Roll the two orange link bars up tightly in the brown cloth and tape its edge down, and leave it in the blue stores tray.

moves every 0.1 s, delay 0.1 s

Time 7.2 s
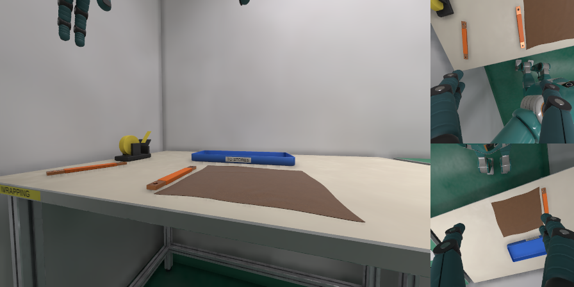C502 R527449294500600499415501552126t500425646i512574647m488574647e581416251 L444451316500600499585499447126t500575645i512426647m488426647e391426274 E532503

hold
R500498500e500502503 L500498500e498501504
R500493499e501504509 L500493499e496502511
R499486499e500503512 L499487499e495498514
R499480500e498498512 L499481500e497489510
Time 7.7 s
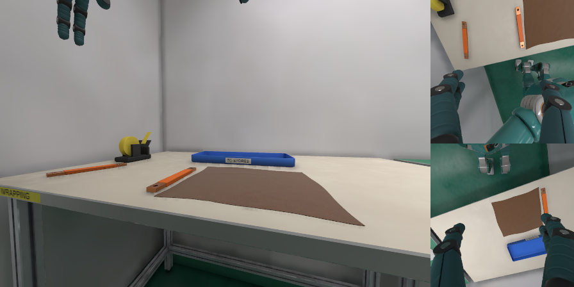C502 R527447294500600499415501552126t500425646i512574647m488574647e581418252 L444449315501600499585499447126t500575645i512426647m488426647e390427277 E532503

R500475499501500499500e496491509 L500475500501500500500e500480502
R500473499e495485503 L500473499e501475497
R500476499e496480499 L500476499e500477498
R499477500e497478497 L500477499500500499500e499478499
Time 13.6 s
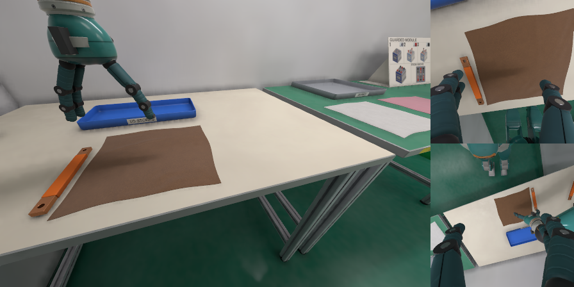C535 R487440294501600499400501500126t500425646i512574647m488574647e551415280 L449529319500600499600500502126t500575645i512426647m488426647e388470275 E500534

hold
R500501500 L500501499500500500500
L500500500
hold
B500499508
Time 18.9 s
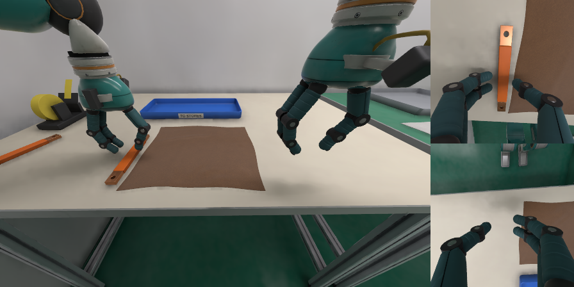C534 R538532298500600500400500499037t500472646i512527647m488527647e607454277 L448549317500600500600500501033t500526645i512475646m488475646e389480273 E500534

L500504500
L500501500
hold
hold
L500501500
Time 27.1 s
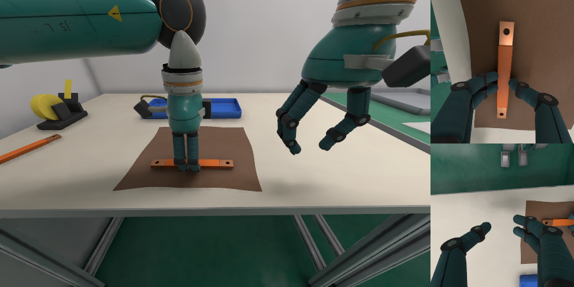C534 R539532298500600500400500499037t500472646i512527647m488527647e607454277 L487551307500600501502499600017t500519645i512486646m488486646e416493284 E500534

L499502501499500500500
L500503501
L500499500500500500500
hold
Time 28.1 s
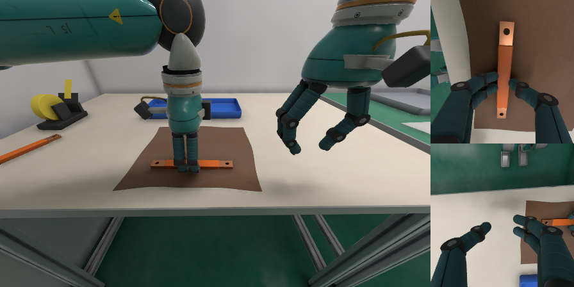C534 R538532298500600500400500499037t500472646i512527647m488527647e607454277 L487551308500600500502500600017t500519645i512486646m488486646e416494284 E500534

R494503498 Lt500501500i500499500m500499500
R494503498 Lt500502500i500498500m500498500
R494503499 L500499500t500503500i500497500m500497500
R494503499 L500498500t500503500i500496500m500496500
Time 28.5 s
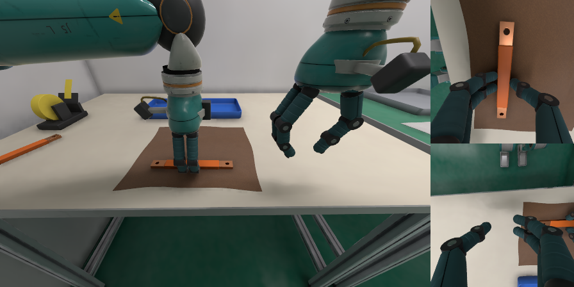C534 R536534298500600500400500499037t500472646i512527647m488527647e606455279 L487551308500600500502500600021t500522645i512484646m488484646e416494284 E500534

R494502499 L500490500t500508500i500490500m500490500
R494502499 L499482499500501500500t500505500
R495502499 L497483498500505500500m500493500
R495503499500501500500 L493489497500510500500
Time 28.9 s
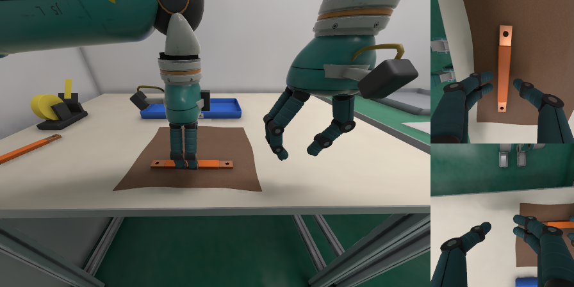C534 R533534297500600500400500499037t500472646i512527647m488527647e604456280 L487546307501600500503500600035t500528645i512475646m488475646e416492285 E500534

R494503499 L490494496499515501500
R494503499 L488497496499517501500
R494503498 L487499495500518500500
R494503498 L487500495500518500500
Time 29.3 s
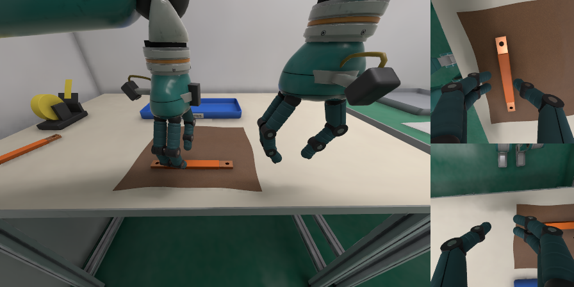C534 R531536297500600500400500500037t500472646i512527647m488527647e602457282 L482544306500600500525500597037t500528645i512474646m488473647e412489284 E500534

R494502499 L487499495499518500500
R494502499 L488499495499518500500
R495502499 L488499495500518500500
R495503499 L487499495500518501500
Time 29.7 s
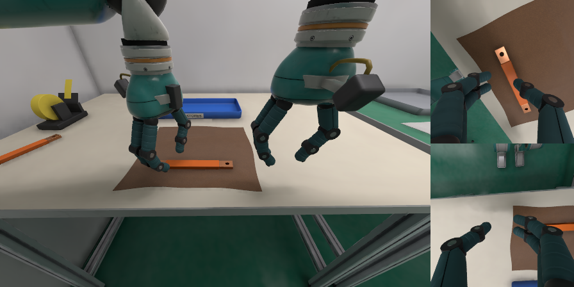C534 R528537296500600500400500500037t500472646i512527647m488527647e599459283 L476543303500600500553500585037t500528645i512474646m488473647e405486282 E500534

R494503499 L487499496500517501500
R494503499 L487499496500517500500
R494503499 L488499495500518500500
R494503498 L487499495499518500500
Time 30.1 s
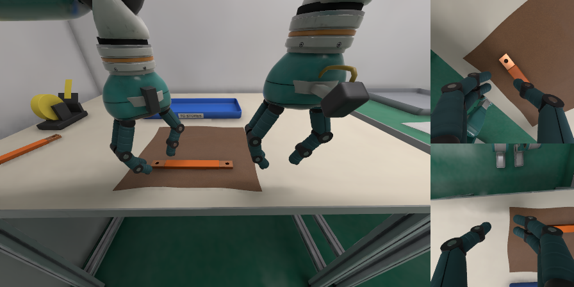C534 R526538296500600500400500500037t500472646i512527647m488527647e597460285 L471543301500600501573499568037t500528645i512474646m488473647e399484279 E500534

R494502498500501500500 L487499495499518501500
R495502499 L487499495500518501500
R495503499 L488499495500518500500
R494503499 L488499495500518500500
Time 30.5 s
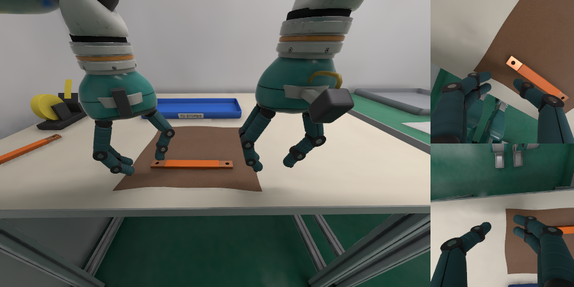C534 R524539295501600500400501501037t500472646i512527647m488527647e595461286 L466543299500600500587500549037t500528645i512474646m488473647e396482278 E500534

R494503499 L487499495500517500500
R494502499 L487499495499517500500
R494503499 L487499495499518501500
R494503499 L487499495500518501500
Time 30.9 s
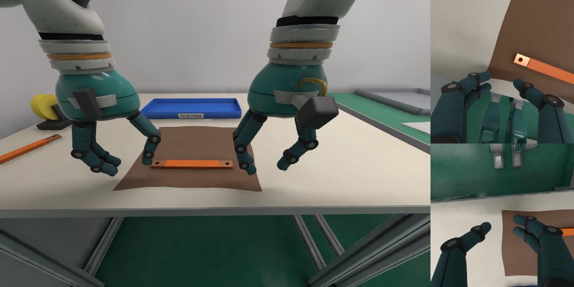C534 R521540295501600500400501501037t500472646i512527647m488527647e592462287 L460542297500600500598500521037t500528645i512474646m488473647e389479274 E500534

R495503498 L487499495500518500500
R495502499 L488499496500516500500
L493499498500510500500
L498500499
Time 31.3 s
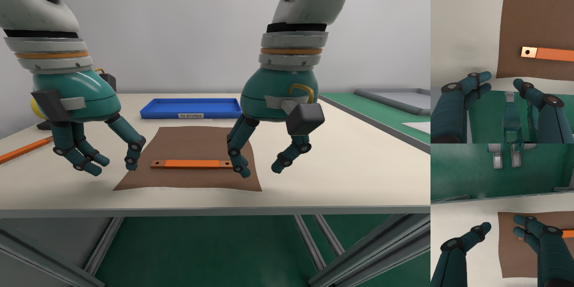C534 R519541294501600500400501501037t500472646i512527647m488527647e590463288 L455542295500600501600500499037t500528645i512474646m488473647e385477270 E500534

R500500500 L500500500
hold
R499502500 L500502501
R498512502500500501500 L500511502499500500500
R498522504500501501500 L499520503
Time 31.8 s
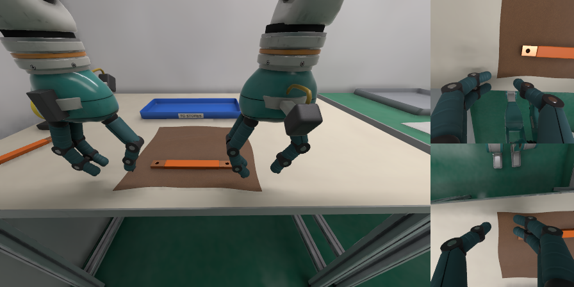C534 R519542294500600500400500501037t500472646i512527647m488527647e590463288 L455542295500600501600500499037t500528645i512474646m488473647e385477270 E500534

R499521504e496510501 L499521502499500501500
R499515503 L500515501
R499507501 L501507500
L500503500
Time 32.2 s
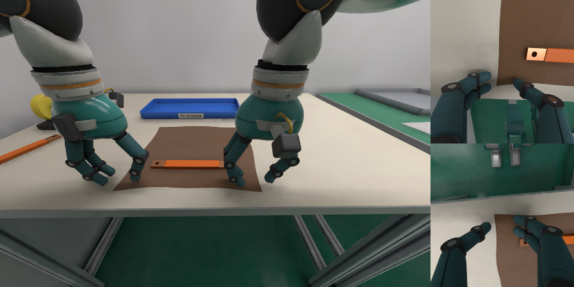C534 R518550296500600500400500502037t500472646i512527647m488527647e589468288 L455550296499600499600501499037t500528645i512474646m488473647e386482270 E500534

hold
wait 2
R500501500 L500501500
R500502500 L500502500
R500503500 L500502500
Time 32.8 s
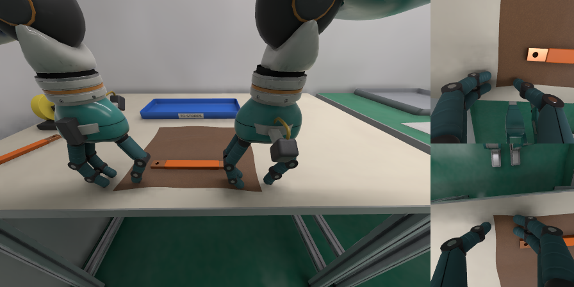C534 R518551296500600500400500502037t500472646i512527647m488527647e589468288 L455550296499600499600501499037t500528645i512474646m488473647e386482270 E500534

R500503500 L500502500
R500503500 L500503500
R500503500 L500503500
hold
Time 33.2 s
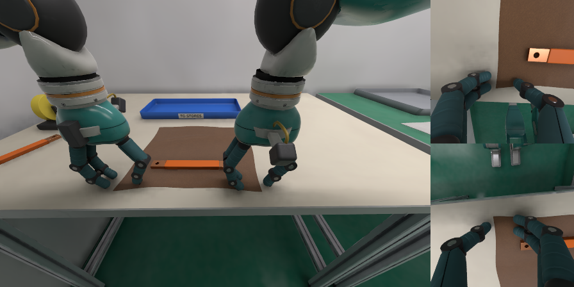C534 R518552296500600500400500502037t500472646i512527647m488527647e588469288 L455552296499600499600501499037t500528645i512474646m488473647e387482270 E500534

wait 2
Lt500501500
R500501500 L499502500
R500502500
Ri500501500
L500502500t500501501
Rt500499500
Lt500502501
hold
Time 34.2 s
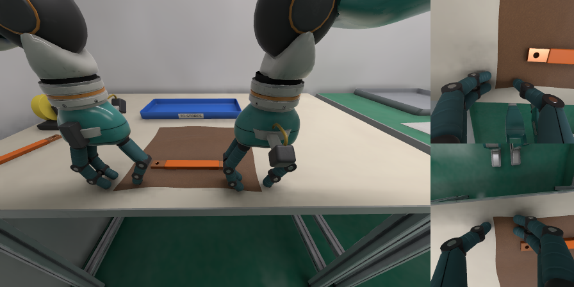C534 R518552296500600500400500502037t500472645i512527646m488527647e588469288 L455552296500600499600500499037t500527645i512474646m488473647e386483270 E500534

hold
R500502500t500505500i500496500m500495500 Lt500496501i500504500m500505500
R498502501 L501502500
R497502501i500496500m500495500 L502502500t500496500i500504500m500505500
R497502500t500505500i500496500m500495500 L502503500t500494500i500504500m500505500
R497502500t500505500i500496500m500495500 L502502500t500495500i500504500m500505500
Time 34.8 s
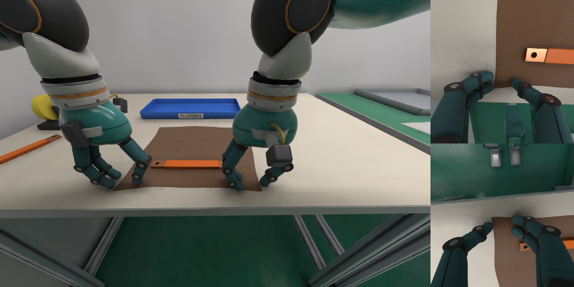C534 R517552296500600500400500502030t500476645i512523646m488523647e588469289 L456552296500600500600500499029t500524645i512477646m488478647e387483271 E500534

R497502500i500496500m500495500 L502502500t500495500i500504500m500505500
R497502500t500505500i500496500m500495500 L502502500t500495500i500504500m500505500
R497502500t500505500i500496500m500495500 L502502500t500495500i500504500m500505500
R497502500i500496500m500495500 L502502500t500495500i500504500m500505500
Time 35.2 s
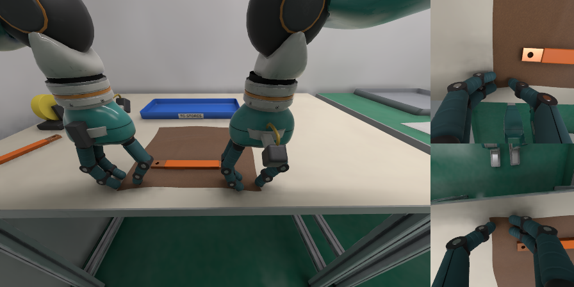C534 R516552296500600500400500502020t500481645i512519646m488518647e587470289 L458552296500600499600500499018t500518645i512482646m488484647e388483271 E500534

R497502500t500505500i500496500m500495500 L502503500t500495500i500504500m500505500
R497502500t500505500i500496500m500495500 L502503500t500495500i500504500m500505500
R497503500i500496500m500495500 L501502500t500495500i500504500m500505500
R497503501t500505500i500496500m500495500 L501502500t500495500i500504500m500505500
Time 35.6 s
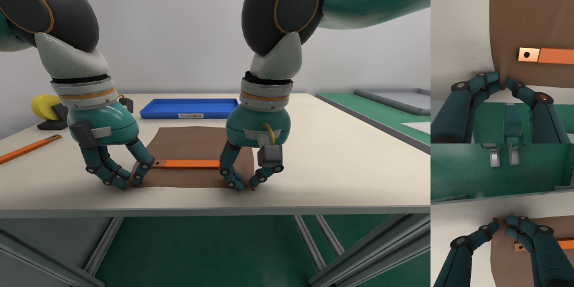C534 R515552296500600500400500502010t500486645i512514646m488513647e585470289 L459552296500600500600500499008t500513645i512486646m488489647e389484272 E500534

R497502500t500504500i500496500m500495500 L502503500t500495500i500504500m500505500
R497502500t500504500i500496500m500495500 Lt500495500i500504500m500506500
Rt500504500i500496500m500495500 L500503499t500501500i500504500
R500503500t500504500i500496500m500495500 Li500504500m500507499
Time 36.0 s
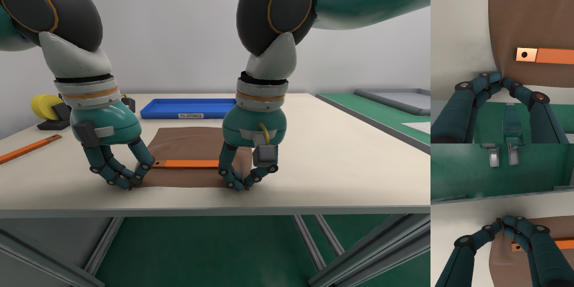C534 R513552296499600500400499502001t500491645i512509646m488508647e584470290 L460551296500600499600500499002t500510646i512491646m488492648e390484273 E500534

Rt500504500i500496500m500495500 L500503500500500500500i500505500m500508498
Rt500504500i500496500m500495500 Li500505500
Rt500505500i500496500m500499500 Li500505500m500506499
Rt500506500i500495500 Li500505500m500503499
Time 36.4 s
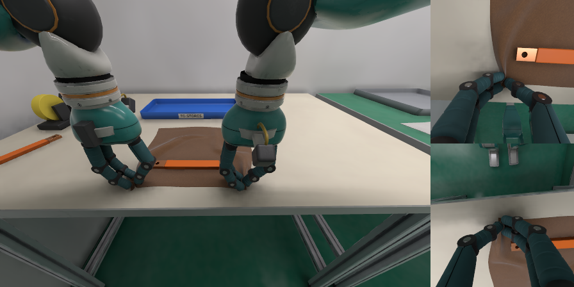C534 R513552296499600501400499502000t500493646i512506647m488505647e584470290 L460551296500600500600500499000t500513646i512496647m488495648e390484273 E500534

Rt500501499i500494500 Lt500490496i500505497m500509496
Rt500506497i500495498m500493498 Lt500482492i500510494m500515493
Rt500515492i500489494m500486494 Lt500477488i500513492m500519490
Rt500522488i500484491m500481491
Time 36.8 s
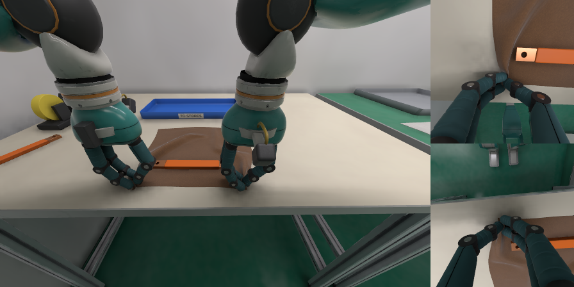C534 R513552296499600500400499502000t500494646i512504647m488505647e584470290 L460552296500600500600500499000t500509645i512500645m488498646e390484273 E500534

Rt500523487i500483491m500481490
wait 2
R501496502 L499494502
R501489504499499499500 L499487506
R500485510 L500484511
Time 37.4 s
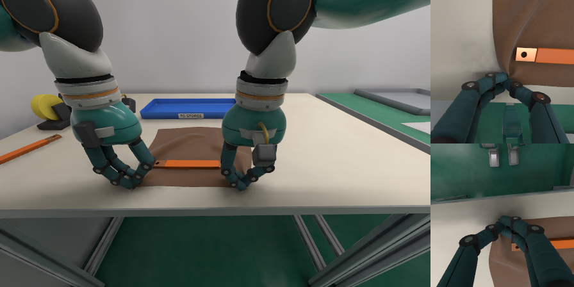C534 R513552296499600500400499502000t500496646i512504646m488505647e584470290 L460551296500600499600500499000t500509645i512500645m488499646e390484273 E500534

R501488514 L500487514
R501493517 L500493517
R500498518 L500498518
R500502517 L500502517
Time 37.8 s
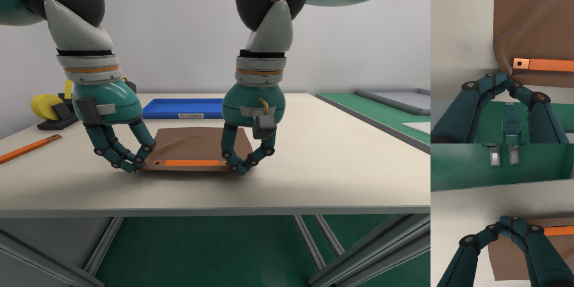C534 R514546302500600500400500501000t500496646i512504646m488505647e584467290 L460546302500600500600500499000t500509645i512500645m488499646e391481275 E500534

R500504515 L500504515
R501507513 L500507513
R501508510 L500508510
R501506506 L500506505
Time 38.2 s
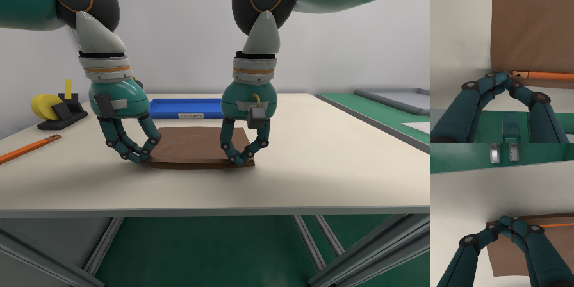C534 R513548308500600499400500501000t500496646i512504646m488505647e583468290 L460547309500600500600500499000t500509645i512500645m488499646e393481276 E500534

R500502502
hold
hold
Lt500481490i500512494m500515492
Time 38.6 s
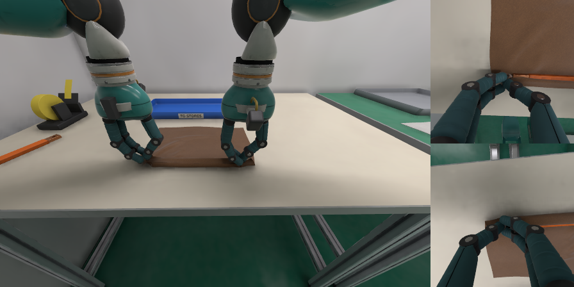C534 R514549310500600500400500501000t500496646i512504646m488505647e582469290 L460548310500600500600500499000t500509645i512500645m488499646e394482277 E500534

Lt500490494i500503497m500505496
Lt500507499i500485501m500487500
L500500500t500519501i500478502m500475501
Lt500522502i500474502m500473501
Li500481501
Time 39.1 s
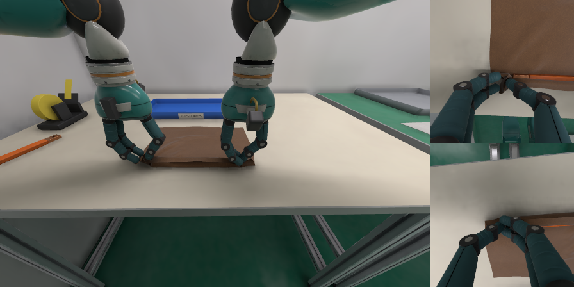C534 R514549310500600500400500501000t500496646i512504646m488505647e582469290 L460548310500600500600500499026t500524645i512481646m488479647e394482277 E500534

Lt500507500m500492500
hold
hold
hold
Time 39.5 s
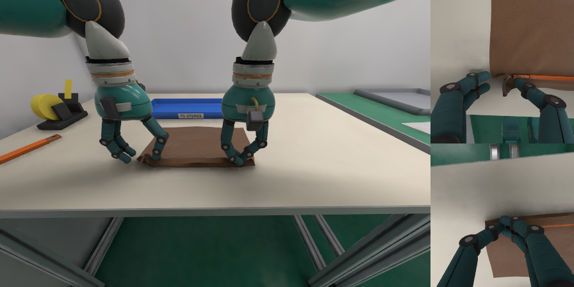C534 R514549310500600500400500501000t500496646i512504646m488505647e582469290 L460548310500600500600500499042t500531645i512471647m488471647e394482277 E500534

hold
L500500500
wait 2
L500498501
L498492502
L496485503
L494482503
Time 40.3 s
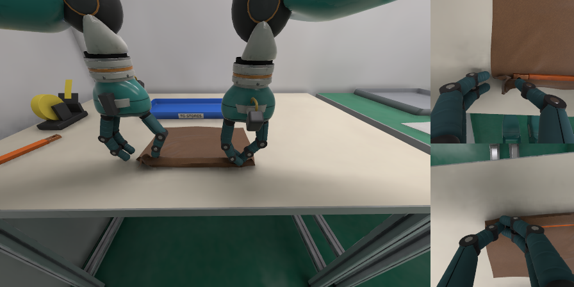C534 R514549310500600500400500501000t500496646i512504646m488505647e582469290 L459546311500600500600500499042t500531645i512471647m488471647e394481277 E500534

L489484504500501500500
L473491504500503500500
L457497504500505500500
L448500503499506500500
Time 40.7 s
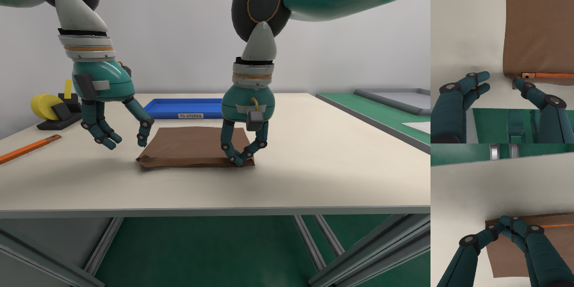C534 R514549309500600500400500501000t500496646i512504646m488505647e582469290 L451541312499600500600501496042t500531645i512471647m488471647e389477274 E500534

L447501504499506500500
L447501504500506500500
L448501504500506500500
L448501504500506500500
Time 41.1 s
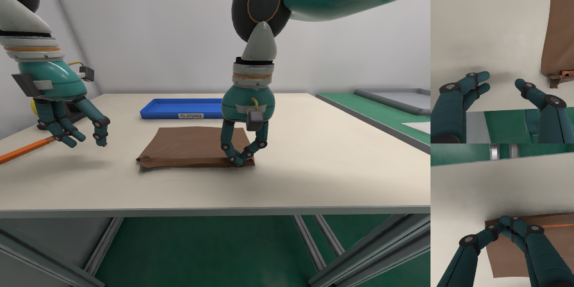C534 R514549310500600500400500501000t500496646i512504646m488505647e582469290 L426541314500600500599500486042t500531645i512471647m488471647e375471261 E500534

L448501504500506500500
L448500504500506500500
L448500503499506500500
L448501503499506500500
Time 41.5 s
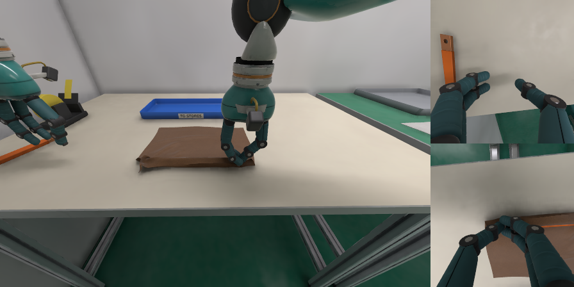C534 R514549309500600500400500501000t500496646i512504646m488505647e582469290 L406541316500600500598500478042t500531645i512471647m488471647e370468253 E500534

L448501504500506500500
L448501504500506500500
L452501503500506500500
L470501502
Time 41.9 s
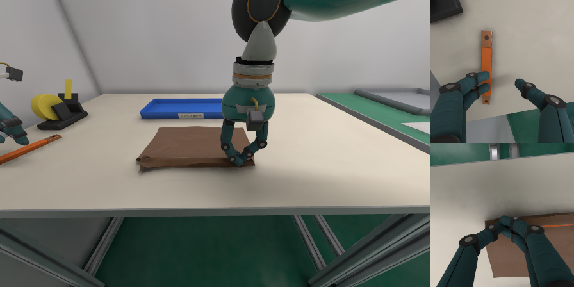C534 R514549310500600500400500501000t500496646i512504646m488505647e582469290 L384541318501600500595499470042t500531645i512471647m488471647e367465248 E500534

L489500501
hold
hold
L495507503500501501500
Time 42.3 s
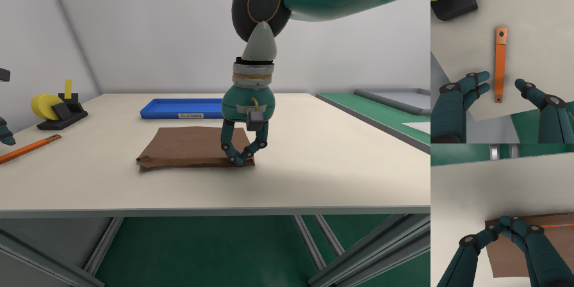C534 R514549309500600500400500501000t500496646i512504646m488505647e582469290 L378542318501600500595499468043t500531645i512471647m488471647e367465246 E500534

L489515506
L491519505
L495518503500500501500
L498515501
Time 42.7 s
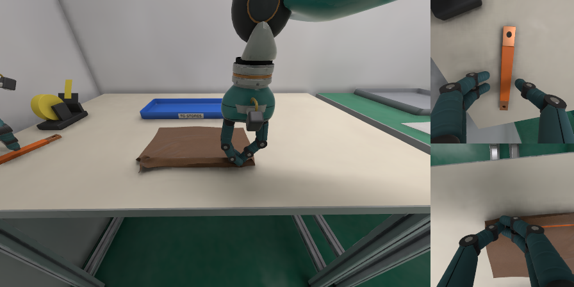C534 R514549309500600499400500501000t500496646i512504646m488505647e582469290 L375548320500600500594500467043t500531645i512471647m488471647e368469249 E500534

L500511500
hold
hold
L500500500
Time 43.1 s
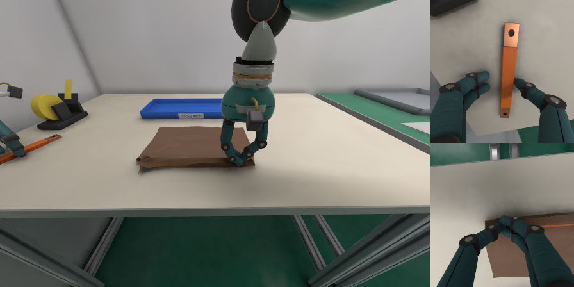C534 R514549310500600500400500501000t500496646i512504646m488505647e582469290 L375551320499600500594501467043t500531645i512471647m488471647e368471249 E500534

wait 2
L500501500
L500502500
L499503500
hold
L500500500t500499500
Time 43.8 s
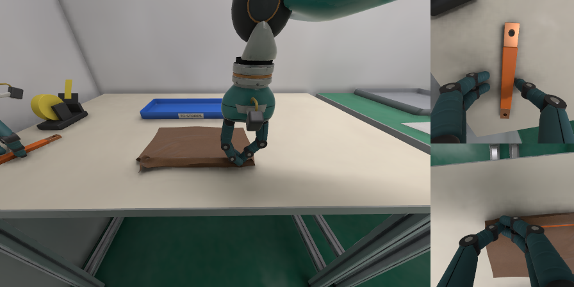C534 R514549309500600500400500501000t500496646i512504646m488505647e582469290 L375552320499600500594501467043t500531645i512471647m488471647e368471249 E500534

hold
Lt500499501
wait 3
Lt500494500i500505500m500505500
L501501499
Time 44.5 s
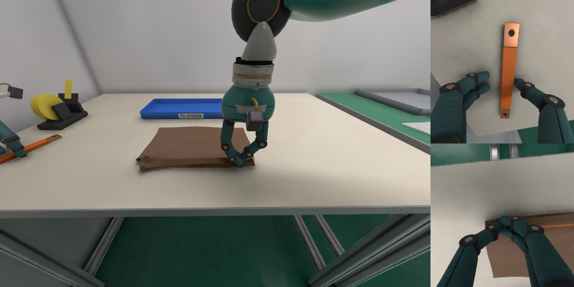C534 R514549309500600500400500501000t500496646i512504646m488505647e582469290 L375552320499600500594501467042t500530646i512471647m488471647e368471249 E500534

L502501499t500494499i500505500m500505500
L502501499t500500499i500505500m500505500
L502500499500500500500i500505500m500505500
L503500499t500502500i500505500m500505500
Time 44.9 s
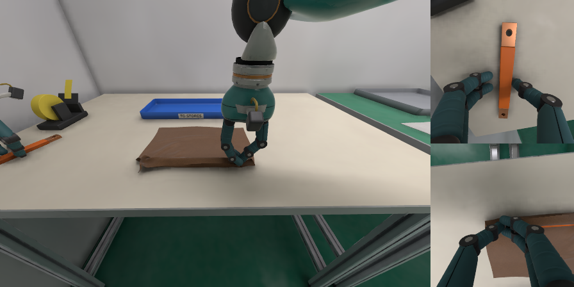C534 R514549310500600499400500501000t500496646i512504646m488505647e582469290 L376552319499600500594501467031t500526645i512477646m488477647e368471249 E500534

Li500505500m500505500
L502500500i500505500m500505500
Li500505500m500505500
Li500505500m500505500
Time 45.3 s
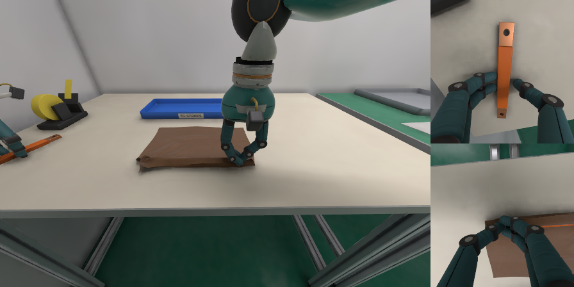C534 R514549310500600500400500501000t500496646i512504646m488505647e582469290 L377552319499600500594501467027t500527645i512483647m488483647e368471249 E500534

Li500505500m500501500
Lt500497499i500502499m500502499
Lt500491498i500505498m500506498
Lt500486496i500508496m500510496
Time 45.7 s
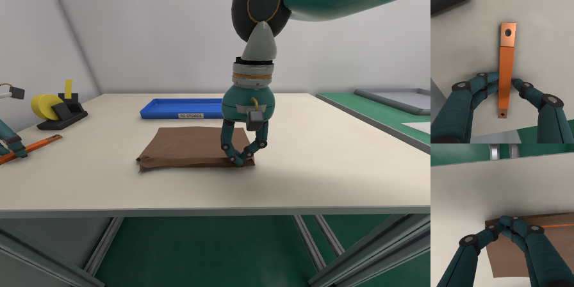C534 R514549310500600500400500501000t500496646i512504646m488505647e582469290 L377552319499600500594501467023t500526645i512486646m488486646e368471249 E500534

Lt500486496i500510496m500511496
Lt500486496i500511496m500512496
L500500500
Lt500486495i500511496
L500501500m500512495
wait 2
L500497500
L500493500
